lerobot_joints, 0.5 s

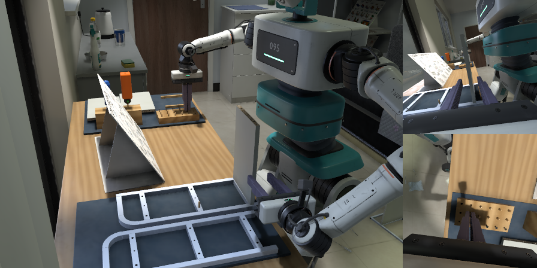R joints 104 121 -117 117 -103 80 -82, 206 -542 60, 0 0 -100, 99 -17 0, 4. L joints 75 73 -123 93 -1 75 42, 302 205 136, -16 -98 -8, -99 16 -2, 45. Torso joints 353. Base. Camera 797 914 675, -37 -82 -43, -91 41 0
{"right_j1.pos": 103.9, "right_j2.pos": 121.2, "right_j3.pos": -116.6, "right_j4.pos": 117.1, "right_j5.pos": -103.2, "right_j6.pos": 80.4, "right_j7.pos": -81.5, "right_grip.pos": 3, "left_j1.pos": 75.1, "left_j2.pos": 72.6, "left_j3.pos": -123.0, "left_j4.pos": 93.4, "left_j5.pos": -0.8, "left_j6.pos": 74.7, "left_j7.pos": 41.5, "left_grip.pos": 35, "t1.pos": 353.0, "forward.pos": 0.0, "left.pos": 0.0, "turn_left.pos": 0.0}

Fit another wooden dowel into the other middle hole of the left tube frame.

{"right_j1.pos": 105.3, "right_j2.pos": 119.8, "right_j3.pos": -109.7, "right_j4.pos": 120.3, "right_j5.pos": -99.7, "right_j6.pos": 88.3, "right_j7.pos": -78.3, "right_grip.pos": 0, "left_j1.pos": 75.1, "left_j2.pos": 72.5, "left_j3.pos": -123.0, "left_j4.pos": 93.2, "left_j5.pos": -0.7, "left_j6.pos": 74.8, "left_j7.pos": 41.5, "left_grip.pos": 35, "t1.pos": 353.2, "forward.pos": -0.1, "left.pos": 0.0, "turn_left.pos": 0.0}
